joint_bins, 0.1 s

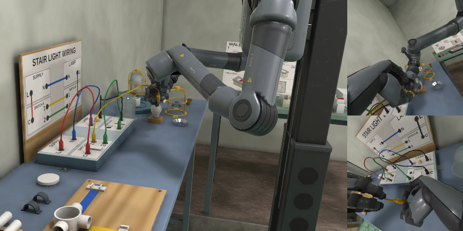R joints -17 35 -12 123 72 -60 43, 393 -120 990, -29 87 -39, 88 9 -46, 0, tips 16 34 108, 25 55 109, 6 45 64, -14 43 57. L joints 1 27 -40 128 57 -48 -26, 378 -85 1054, 1 -54 -84, -30 80 -52, 27, tips 17 -25 123, 25 -68 124, 6 -69 125, -13 -41 67. Torso joints 832. Base. Camera 194 1232 1366, 10 -95 -30, -99 -12 6

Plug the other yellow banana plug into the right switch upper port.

128 128 128 128 128 128 128 1 128 128 128 128 128 128 128 128 128 128 128 128 130 126 126 122 128 131 125 72 128 128 128 128 128 128 128 128 128 128 128 128 128 128 128 128
